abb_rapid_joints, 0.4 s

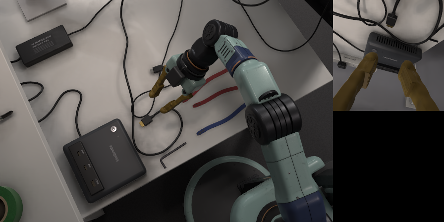R joints 98 58 56 38 79 63, 145 -379 138, 62 7 -78, -11 99 -1, 31. Torso joints 651. Camera 252 -177 895, -13 -22 -97, -88 48 1
MoveAbsJ [97.9,58.4,56.1,38.2,79.2,63.4], vmax, fine, tool0;
g_MoveTo 31.3;
Set_torso [650.9];

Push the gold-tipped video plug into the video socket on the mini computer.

MoveAbsJ [97.9,57.7,56.1,38.1,79.7,63.9], vmax, fine, tool0;
Set_torso [607.8];
